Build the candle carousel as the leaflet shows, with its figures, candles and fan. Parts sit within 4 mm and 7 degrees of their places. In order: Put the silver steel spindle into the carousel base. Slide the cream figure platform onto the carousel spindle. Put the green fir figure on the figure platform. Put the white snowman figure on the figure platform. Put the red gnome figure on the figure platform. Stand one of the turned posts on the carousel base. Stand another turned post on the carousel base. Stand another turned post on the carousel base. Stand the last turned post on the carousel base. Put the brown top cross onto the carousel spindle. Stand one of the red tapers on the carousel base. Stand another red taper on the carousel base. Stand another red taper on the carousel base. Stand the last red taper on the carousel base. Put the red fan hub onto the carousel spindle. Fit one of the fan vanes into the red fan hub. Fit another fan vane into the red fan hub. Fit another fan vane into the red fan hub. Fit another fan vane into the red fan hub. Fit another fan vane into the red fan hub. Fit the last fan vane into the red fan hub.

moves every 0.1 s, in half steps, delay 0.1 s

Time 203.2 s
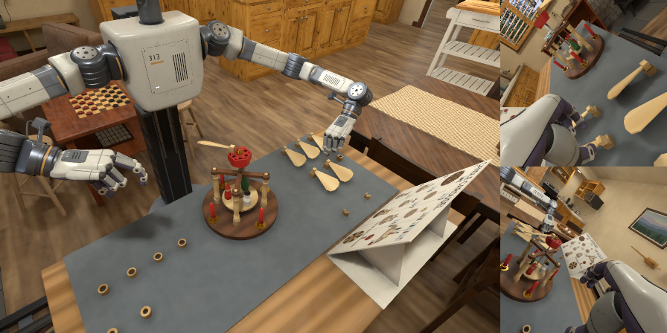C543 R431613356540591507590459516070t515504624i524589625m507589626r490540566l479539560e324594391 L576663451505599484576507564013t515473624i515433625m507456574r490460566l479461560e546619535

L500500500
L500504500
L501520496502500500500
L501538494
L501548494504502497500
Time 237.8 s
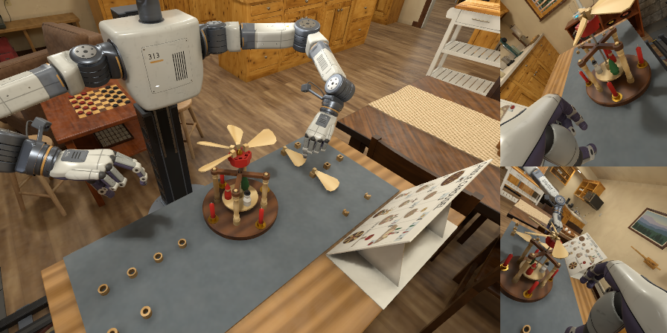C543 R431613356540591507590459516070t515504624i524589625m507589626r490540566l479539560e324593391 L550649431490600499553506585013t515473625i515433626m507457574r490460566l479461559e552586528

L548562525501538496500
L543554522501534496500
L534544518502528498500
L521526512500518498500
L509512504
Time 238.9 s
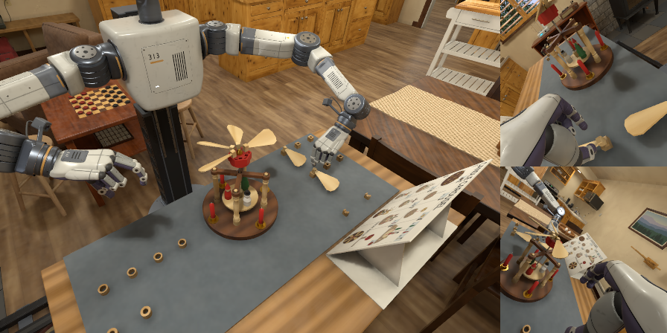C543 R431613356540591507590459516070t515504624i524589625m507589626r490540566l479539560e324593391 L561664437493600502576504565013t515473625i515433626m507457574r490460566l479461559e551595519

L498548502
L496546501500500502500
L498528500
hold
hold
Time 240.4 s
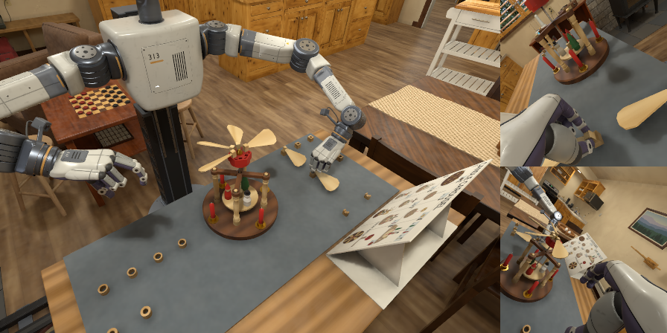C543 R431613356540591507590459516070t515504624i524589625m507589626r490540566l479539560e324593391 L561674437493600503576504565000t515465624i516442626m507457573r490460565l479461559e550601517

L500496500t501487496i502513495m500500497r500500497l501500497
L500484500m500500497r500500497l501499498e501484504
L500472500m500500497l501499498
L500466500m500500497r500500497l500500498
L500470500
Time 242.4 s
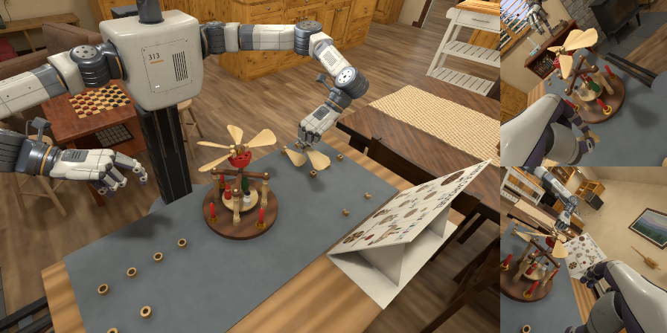C543 R431613356540591507590459516070t515504624i524589625m507589626r490540566l479539560e324593391 L543633423496600501586503551001t516465624i517443626m507455563r490458556l478458551e550583511

L447410460498514498500e485460456
L442412457498514498500e482462451
L431426453497514496500e478462451
L420442449497514496500e475468446
L410464447498516498500e472478442
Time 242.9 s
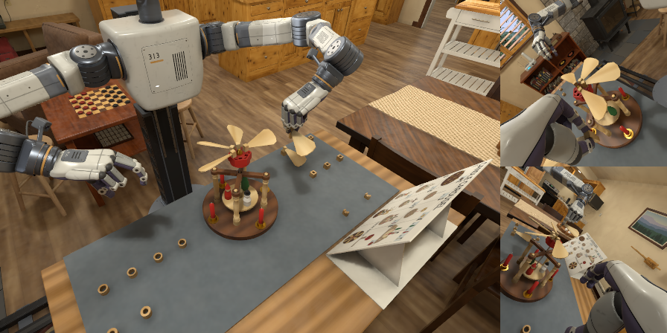C543 R431613356540591507590459516070t515504624i524589625m507589626r490540566l479539560e324593391 L527611412498600499592502540001t516465624i517443626m507455563r490458556l478458551e546572500

L403484446496516499500e471486439
L401496445496514499500e469494439
L399498447498514498500e462492436
L411502453498512498500e464494442
L427504462498510498500e468496453
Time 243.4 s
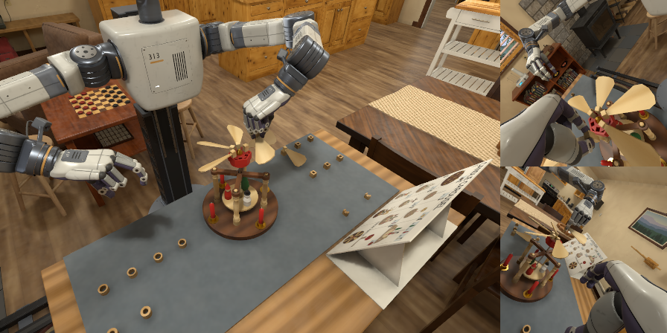C543 R431613356540591507590460516070t515504624i524589625m507589626r490540566l479539560e324593391 L502608398500600497596501527001t515465624i517443626m507455563r490458556l478458551e537568484

L452514475
L477530486498502500500
L493530497
L500516500
hold
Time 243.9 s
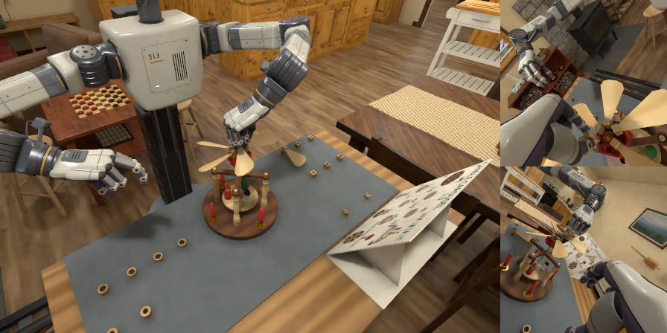C543 R431613356540591507590459516070t515504624i524589625m507589626r490540566l479539560e324593391 L493613393500600495597501523001t515465624i517443626m507455563r490458556l478458551e533570476

hold
hold
L500504500500502500500
L502510502500504502500t503487496r500499500
L502518500500504502500
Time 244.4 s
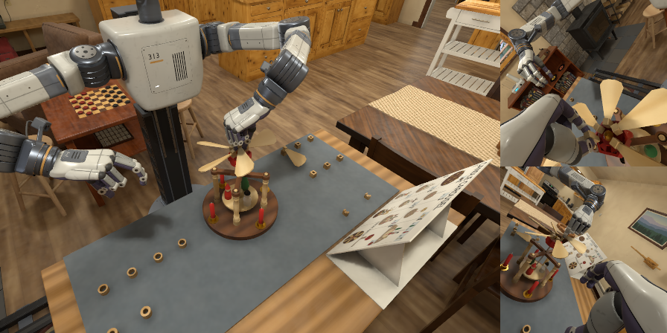C543 R431613356540591507590459516070t515504624i524589625m507589626r490540566l479539560e324593391 L493613393500600495597501522001t516465624i517443626m507455563r490458556l478458551e533570476

L500522500
L500526500
L500524500
L500516500
hold
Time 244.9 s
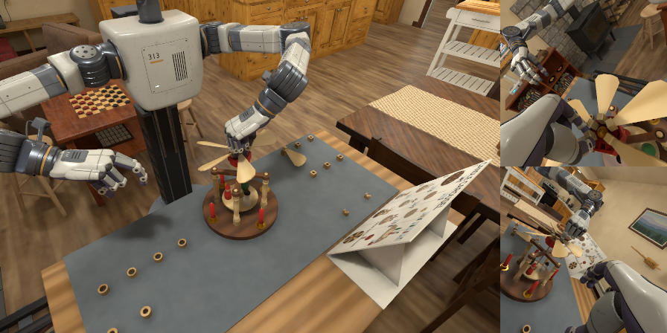C543 R431613356540591507590459516070t515504624i524589625m507589626r490540566l479539560e324593391 L493619393499600495598502521001t517465624i517443626m507455563r490457556l478458551e534574476

hold
hold
hold
hold
hold
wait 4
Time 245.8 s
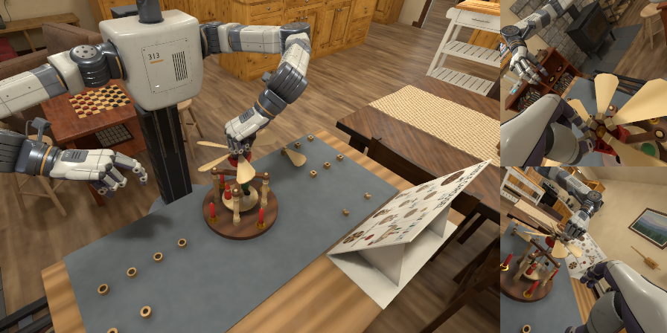C543 R431613356540591507590459516070t515504624i524589625m507589626r490540566l479539560e324593391 L493619393499600495598502521001t517465624i517443626m507455563r490457556l478458551e534574476

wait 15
Lt500487496
hold
hold
hold
hold
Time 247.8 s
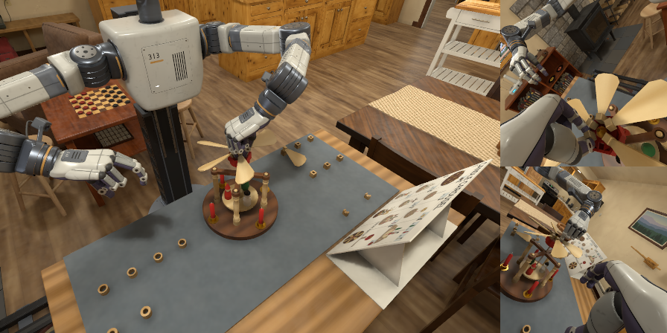C543 R431613356540591507590459516070t515504624i524589625m507589626r490540566l479539560e324593391 L493619393499600495598502521001t516465624i517443626m507455563r490457556l478458551e534574476

hold
hold
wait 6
Lt502487496
hold
hold
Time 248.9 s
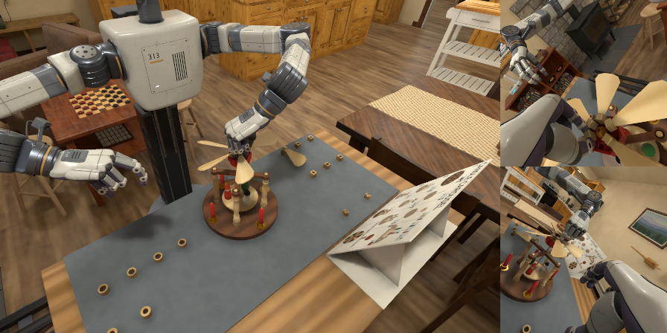C543 R431613356540591507590459516070t515504624i524589625m507589626r490540566l479539560e324593391 L493619393499600495598502521001t516465624i517443626m507455563r490457556l478458551e534574476

hold
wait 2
Lt501491497i500508497
Lt500498499i500502499
Lt500502500i500499500
Lt500504500i500497500
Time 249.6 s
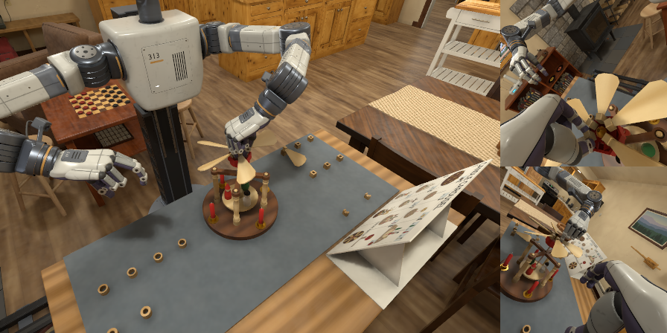C543 R431613356540591507590459516070t515504624i524589625m507589626r490540566l479539560e324593391 L493619393499600495598502521002t516466624i516442626m507455563r490457556l478458551e534574476

Lt500504500i500496500
Li500497500
Lt500501500
hold
L502494498
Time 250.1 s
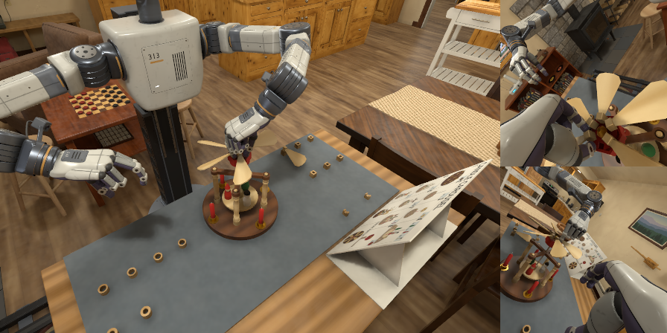C543 R431613356540591507590459516070t515504624i524589625m507589626r490540566l479539560e324593391 L493619393499600495598502521008t516470624i516438626m507455563r490457556l478458551e534574476

L502476491e490482492
L505462493t500503500i499495500m500500502r500501502l500501501
L512462508502498500500m500501506r500500504l501502505
L523470532502494502500m500501504r500501504l500501504
L539478561505490503500m500501507r500503504l500500504
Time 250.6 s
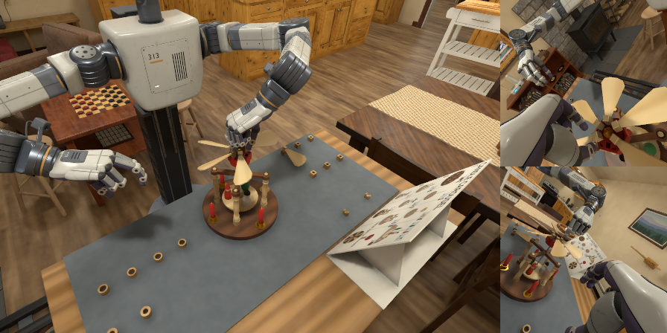C543 R430613356540591507590459516070t515504624i524589625m507589626r490540566l479539560e324593391 L495612393499600496597502522012t516472624i515434626m507456567r490458559l478460553e533571476

L549480582507488505500m499499504r500502504l500501504e545486583
L555480591507488505500r500501505l501501504
L554484593507488505500m500500502l501501503
L554490595509486504500m500500502e536502597
L554500593509486504500e530506596
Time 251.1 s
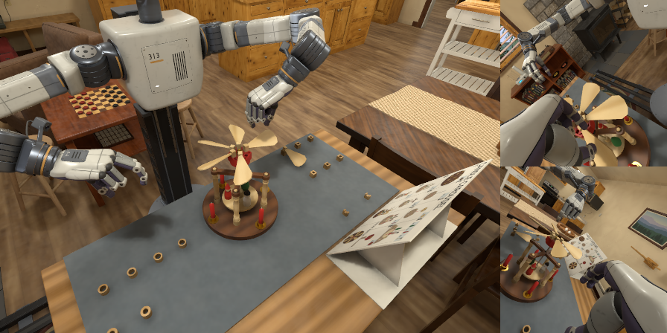C543 R431613356540591507590459516070t515504624i524589625m507589626r490540566l479539560e324593391 L508607415496600501594504533013t516472624i515433626m506456572r490460565l479461559e544569496

L553522589509486504500m500500502e525516591
L549544582509486504500e520526586
L543566571509486504500m500501501e515534574
L539582563509486504500e510536571
L534588558507486505500e507536562
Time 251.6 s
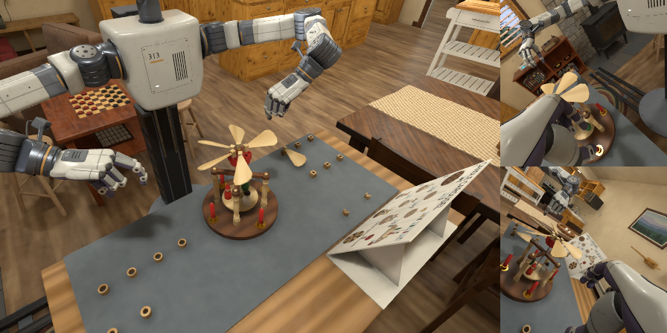C543 R431613356540591507590459516070t515504624i524589625m507589626r490540566l479539560e324593391 L520618437491599508589504545013t516473624i515433626m506456574r490460566l479461559e550574520

L534588556507488505500
L534586556507488503500
L534588556509488502500
L534588556509486502500
L534590556507486505500e494524542
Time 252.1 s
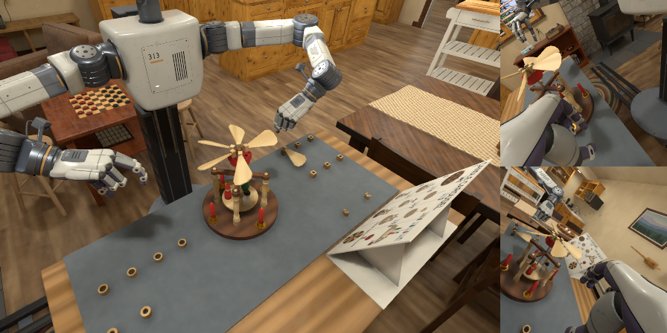C543 R431613356540591507590459516070t515504624i524589625m507589626r490540566l479539560e324593391 L529641452486598513583504556012t516473624i515433626m506456574r490460566l479461559e551584535

L534588556507488505500
L532582555507488503500
L528568545504490501500
L519550533504492501500
L509524514
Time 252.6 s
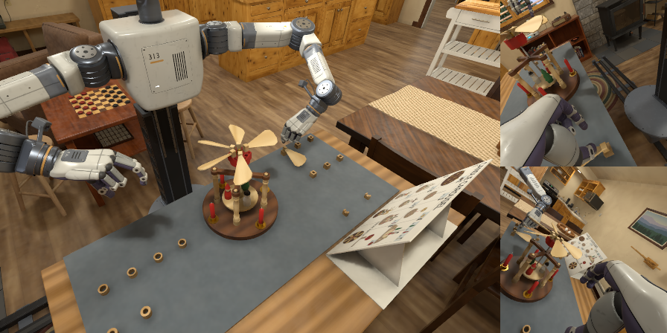C543 R431613356540591507590459516070t515504624i524589625m507589626r490540566l479539560e324593391 L537662466482597517576503565012t516473624i515433626m506456574r490460566l479461559e549590545

hold
hold
L500500500
hold
L498514502
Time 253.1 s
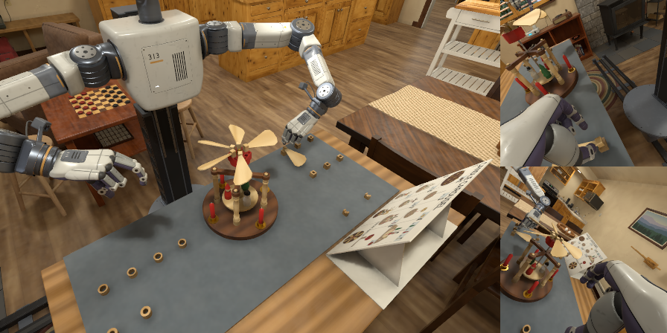C543 R431613356540591507590459516070t515504624i524589625m507589626r490540566l479539560e324593391 L538664467481597517576503566012t516473624i515433626m506456574r490460566l479461559e549591546

L495534503502500502500
L493546506
L493548506502500502500
L495534505
L496516503
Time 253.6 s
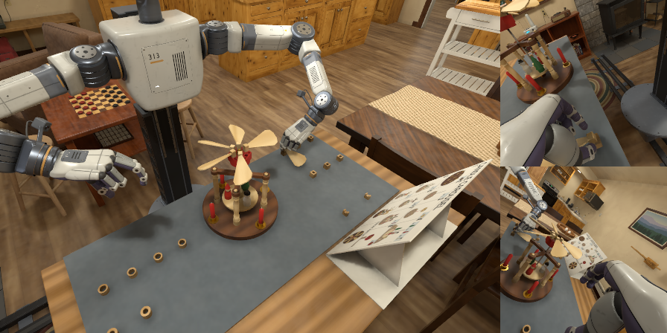C543 R431613356540591507590459516070t515504624i524589625m507589626r490540566l479539560e324593391 L536673468480596519576502565012t516473624i515433626m506456574r490460566l479461559e549594544

hold
L500500500t500498500i500503500
Lt499495500i500506500
Li500506500
Lt500496500i501506500
Lt500496500i501506500
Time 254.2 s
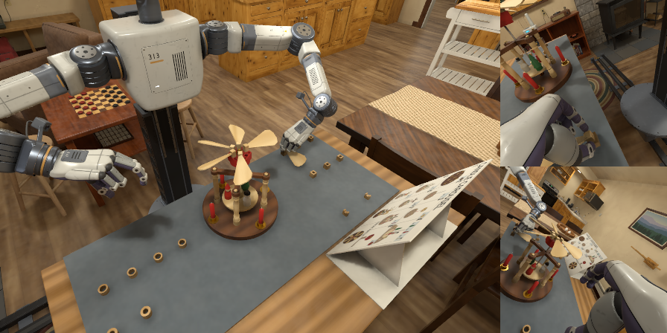C543 R431613356540591507590459516070t515504624i524589625m507589626r490540566l479539560e324593391 L536674469480596519575502566006t515469624i515438626m506456574r490460566l479461559e549595544

Lt500496500i500506500
Lt500496500i500505500
Lt500497499i500505498
Lt501493497i502510496m500500498r500500498l500500499
Lt501488495i502514494m500500497r500500497l501500497
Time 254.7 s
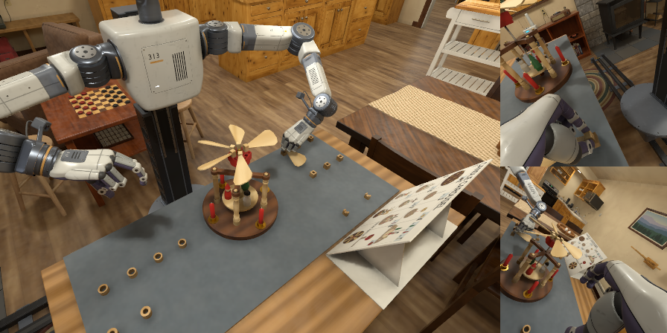C543 R431613356540591507590459516070t515504624i524589625m507589626r490540566l479539560e324593391 L536674469480596519575502566001t515466625i516442627m506456574r490460566l479461559e549595544

Li502512496m500500497
L500490500m500500497r500500497l501499497e502488498
L500476500m500500497r500500497e500486502
L500468500t501489497i502512495m500500497l500500498
L500468500m500500497r500500497l500500498
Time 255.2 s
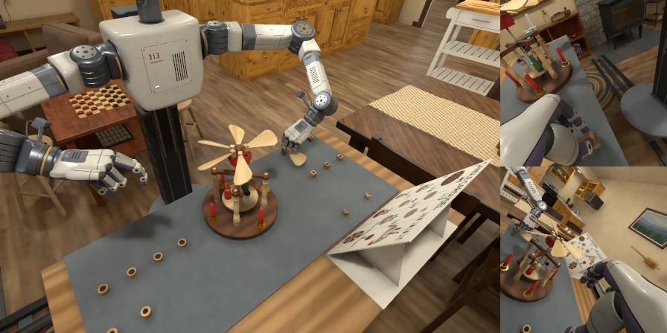C543 R431613356540591507590459516070t515504624i524589625m507589626r490540566l479539560e324593391 L536672468480596519575503566000t515465624i516443626m506456570r490460561l479460555e550593544

L500476500
L500488500i502511496m500500497r500499497l500499498
hold
hold
L496480482500498500500m500499497r499499499l500499499
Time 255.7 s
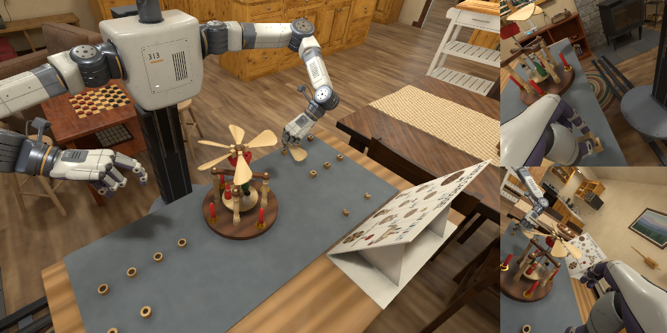C543 R431613356540591507590459516070t515504624i524589625m507589626r490540566l479539560e324593391 L536667469480596519575502566001t515466624i516444625m506456566r491459558l479460553e549592546

L493456465500494498500
L489432445499490496500
L487418435499488496500r500499499l500499499e505472473
L486410429497486496500e505464466
L486410429497486496500
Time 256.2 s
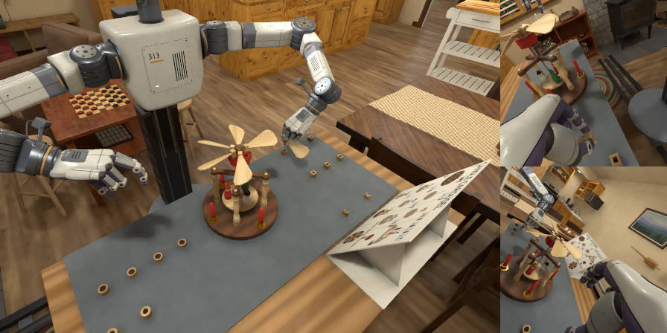C543 R431613356540591507590459516070t515504624i524589625m507589626r490540566l479539560e324593391 L534654458481597517571501570001t515466624i516444625m506455563r490458557l478458551e550588542

L486410429500486498500
L485408427500486498500
L485410427499486496500
L486410429497486496500e498458449
L486412429497486496500e494452450
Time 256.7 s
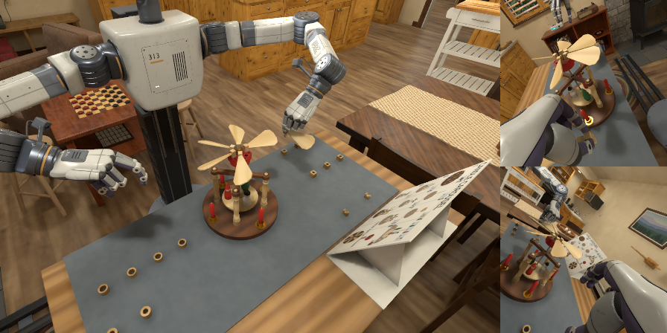C543 R431613356540591507590459516070t515504624i524589625m507589626r490540566l479539560e324593391 L530630439482597514562500579001t515466624i516444625m506455563r490458556l478458551e551579530

L486410429499486496500e490450443
L486412429499488496500e488456439
L485410427497488496500e484454440
L479420429497486496500e480452441
L467432429499484496500
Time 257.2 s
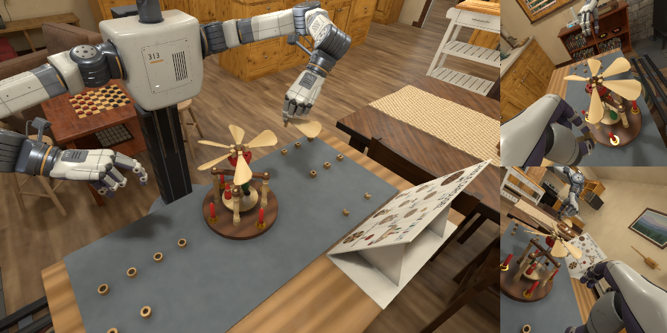C543 R431613356540591507590459516070t515504624i524589625m507589626r490540566l479539560e324593391 L527607421484598511552499585001t515466624i516444625m506455563r490458556l478458551e548567516

L450462433499484494500
L434492438499486494500t502488496r500499500
L419522445497486496500e479478457
L412540451497486496500e477478460
L418546460497488496500e477482460
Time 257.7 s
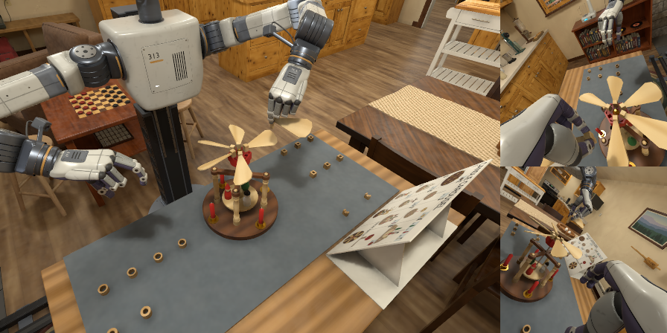C543 R431613356540591507590459516070t515504624i524589625m507589626r490540566l479539560e324593391 L512599403486599508540498592001t515465624i516444625m506455563r490457556l478458551e542558501

L430544467498490498500e480488463
L457546478498492498500
L482544489
L496530499
hold
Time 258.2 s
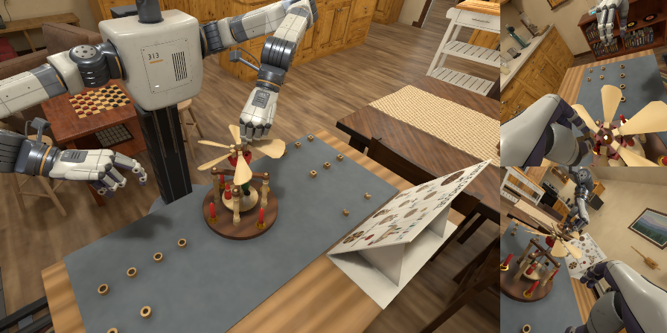C543 R431613356540591507590459516070t515504624i524589625m507589626r490540566l479539560e324593391 L497611396488599506533499595001t515465624i516444625m506455563r490457556l478458551e538556493

L500500500500500500500
hold
hold
hold
L502504502498500500500
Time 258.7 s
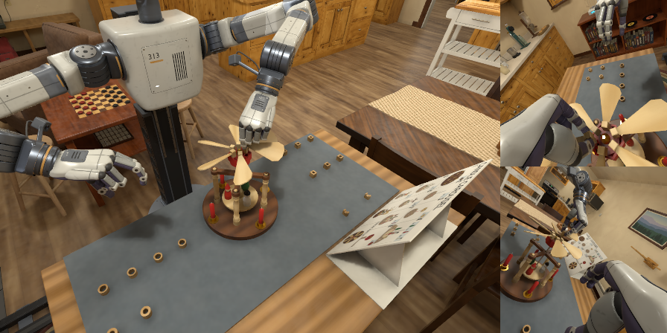C543 R431613356540591507590459516070t515504624i524589625m507589626r490540566l479539560e324593391 L497613396488599506533499595001t515465624i516444625m506455563r490457556l478458551e538557493

L503508504495502503500
L503514504
L502518502
L502518500
L500518500
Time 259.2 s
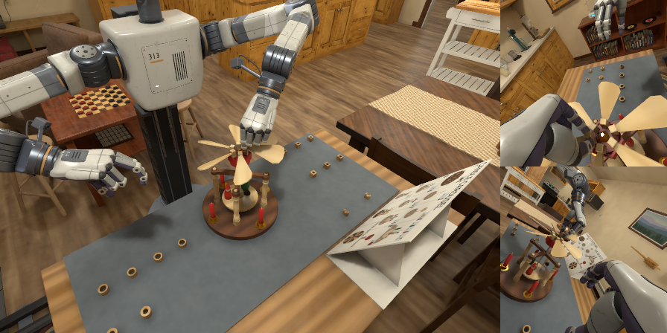C543 R431613356540591507590459516070t515504624i524589625m507589626r490540566l479539560e324593391 L498615396486599503533501594001t515465624i516444625m506455563r490457556l478458551e540559494

L500518500
L500518500
hold
hold
L500500500
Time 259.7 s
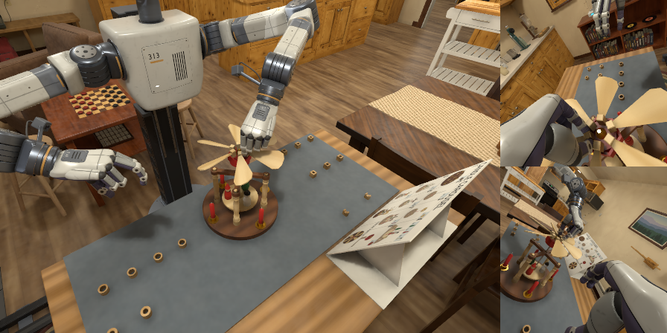C543 R431613356540591507590459516070t515504624i524589625m507589626r490540566l479539560e324593391 L498619396486599503533501594001t515465624i516444625m506455563r490457556l478458551e540561494

hold
hold
Lt501494498i501506498
Lt500501500i500501500
Lt500502500i500498500
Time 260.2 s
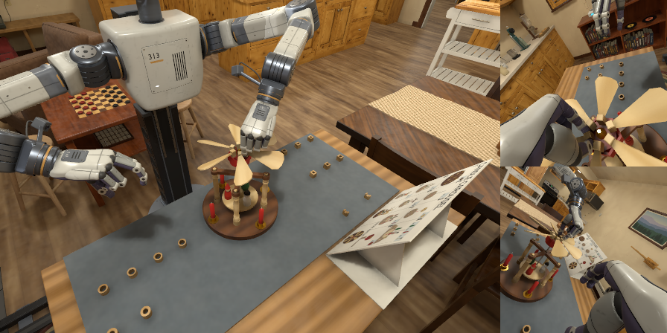C543 R431613356540591507590459516070t515504624i524589625m507589626r490540566l479539560e324593391 L498619396486599503533501594001t515466624i516443625m506455563r490457556l478458551e540561494

Lt500503500i500497500
hold
hold
hold
hold
L504490497e496490501
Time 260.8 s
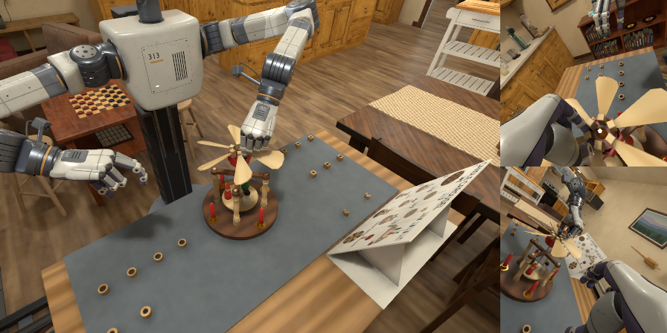C543 R431613356540591507590459516070t515504624i524589625m507589626r490540566l479539560e324593391 L498619396486599503533501594006t515469624i516440626m506455563r490457556l478458551e540561494

L509472496
L513458493t500499500i499498500m500501503r500501502l500501502
L515456493m500500504r500503504
L513466495i499498500m500501508r500502506l501502505
L506482499r500501504l501503504
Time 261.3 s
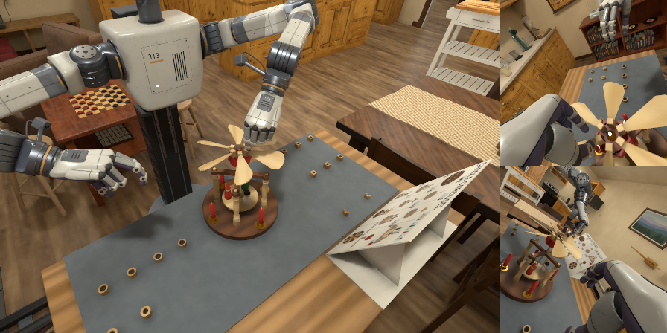C543 R431613356540591507590459516070t515504624i524589625m507589626r490540566l479539560e324593391 L501611395486599503533501594006t515468624i516438626m506456566r490459559l478459553e539559494

L502496500t500500501m500499504l501502505
Lm500500502r500500502l500501504
Lm500500502r500500502
L502502498r500500502
L512510481m500500502r500500502
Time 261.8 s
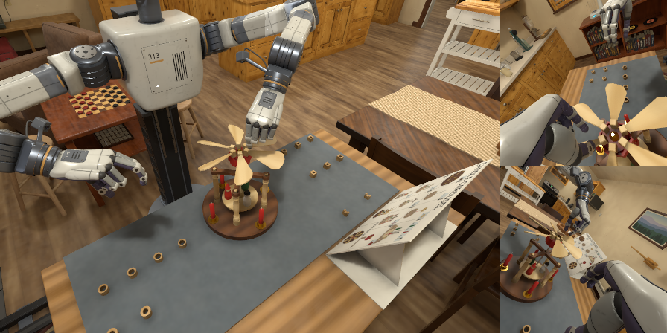C543 R431613356540591507590459516070t515504624i524589625m507589626r490540566l479539560e324593391 L501610395486599503533501594006t515468625i515438626m507456572r490459564l478461559e539558494

L523516463r500500502
L529522453e490520461
L529524453
L518526470
L508526488
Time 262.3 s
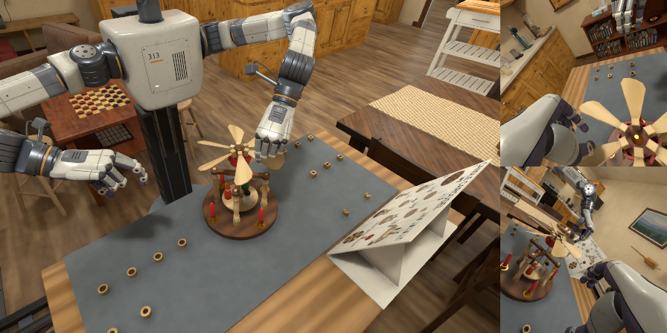C543 R431613356540591507590459516070t515504624i524589625m507589626r490540566l479539560e324593391 L507615385486599504533501594006t515468625i515438626m507456574r490459566l478461559e538563487

L502520500
L502516502
L500514500
L500514498
hold
